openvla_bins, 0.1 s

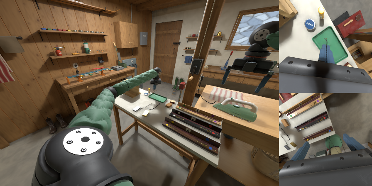R 486 -36 456, 1 88 48, 63 37 -68, 110. L 169 -52 1061, -1 75 67, 100 -3 5, 1. Camera 1449, -1 -88 -48

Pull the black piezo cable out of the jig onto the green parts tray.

128 128 128 128 128 128 255 134 137 130 128 128 128 0
